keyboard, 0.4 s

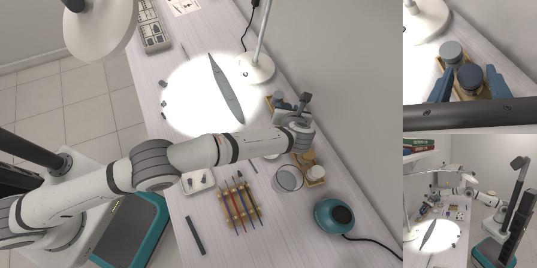R 268 651 399, 19 59 78, 97 0 -24, 47. Camera 718, -5 91 42, 100 6 0

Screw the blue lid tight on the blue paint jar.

> x19
